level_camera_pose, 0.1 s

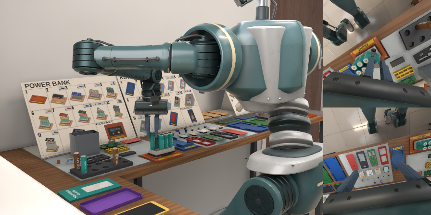R 197 186 1446, 0 100 0, -76 0 -65, 110. L -39 317 1263, 0 100 0, -100 0 8, 17. Base. Camera 402, 0 17 98, 100 2 0
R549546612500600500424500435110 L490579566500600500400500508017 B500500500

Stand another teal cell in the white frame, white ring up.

L490581566500600500400500508000
